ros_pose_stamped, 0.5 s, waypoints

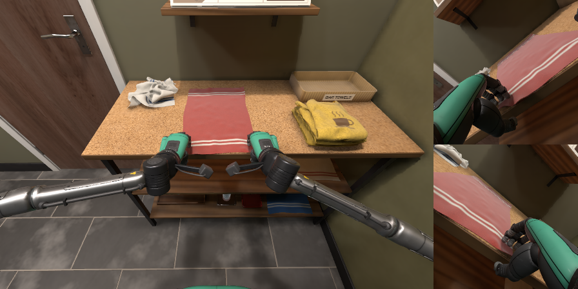R 543 -118 804, 42 0 -91, 91 4 42, 40, tips 15 19 124, 21 74 126, 4 74 126, -12 73 122, -28 76 110. L 538 101 803, 42 -2 -91, -91 5 -42, 40, tips 15 -19 124, 21 -73 125, 4 -76 126, -13 -72 122, -27 -70 109. Base. Head 0 38. Camera 157 0 1257, 68 0 -74, 0 -100 0
right_pose: {position: {x: 0.5428, y: -0.1182, z: 0.8041}, orientation: {x: 0.676, y: 0.705, z: 0.150, w: 0.154}}
right_gripper: {position: 0.0404}
right_thumb: {thumb_x: 0.0152, thumb_y: 0.0187, thumb_z: 0.1243}
right_index: {index_x: 0.0211, index_y: 0.0742, index_z: 0.1256}
right_middle: {middle_x: 0.0041, middle_y: 0.0739, middle_z: 0.1257}
right_ring: {ring_x: -0.0125, ring_y: 0.0732, ring_z: 0.1217}
right_little: {little_x: -0.0277, little_y: 0.0763, little_z: 0.1095}
left_pose: {position: {x: 0.5380, y: 0.1012, z: 0.8031}, orientation: {x: -0.671, y: 0.709, z: -0.156, w: 0.149}}
left_gripper: {position: 0.0400}
left_thumb: {thumb_x: 0.0154, thumb_y: -0.0195, thumb_z: 0.1242}
left_index: {index_x: 0.0208, index_y: -0.0727, index_z: 0.1253}
left_middle: {middle_x: 0.0039, middle_y: -0.0762, middle_z: 0.1256}
left_ring: {ring_x: -0.0125, ring_y: -0.0722, ring_z: 0.1216}
left_little: {little_x: -0.0273, little_y: -0.0705, little_z: 0.1090}
base: {forward: 0.0000, left: 0.0000, turn_left: 0.000}
head: {pan: 0.000, tilt: 0.661}

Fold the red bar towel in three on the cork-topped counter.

right_pose: {position: {x: 0.5354, y: -0.1182, z: 0.8074}, orientation: {x: 0.676, y: 0.705, z: 0.150, w: 0.154}}
right_gripper: {position: 0.0225}
right_thumb: {thumb_x: 0.0153, thumb_y: 0.0262, thumb_z: 0.1243}
right_index: {index_x: 0.0211, index_y: 0.0624, index_z: 0.1256}
right_middle: {middle_x: 0.0041, middle_y: 0.0629, middle_z: 0.1254}
right_ring: {ring_x: -0.0125, ring_y: 0.0634, ring_z: 0.1217}
right_little: {little_x: -0.0278, little_y: 0.0683, little_z: 0.1095}
left_pose: {position: {x: 0.5305, y: 0.1013, z: 0.8064}, orientation: {x: -0.671, y: 0.709, z: -0.156, w: 0.149}}
left_gripper: {position: 0.0233}
left_thumb: {thumb_x: 0.0154, thumb_y: -0.0270, thumb_z: 0.1242}
left_index: {index_x: 0.0208, index_y: -0.0630, index_z: 0.1254}
left_middle: {middle_x: 0.0039, middle_y: -0.0654, middle_z: 0.1257}
left_ring: {ring_x: -0.0125, ring_y: -0.0624, ring_z: 0.1216}
left_little: {little_x: -0.0274, little_y: -0.0607, little_z: 0.1090}
base: {forward: -0.0001, left: 0.0000, turn_left: 0.000}
